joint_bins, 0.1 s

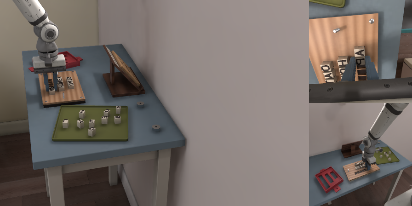R joints -20 21 130 3 28 106, 426 140 895, 0 3 -100, -100 -2 0, 19. Torso joints 496. Base. Camera 368 -1226 1596, 28 82 -49, 95 -30 5

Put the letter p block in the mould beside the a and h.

128 128 128 128 128 128 78 128 128 128 128
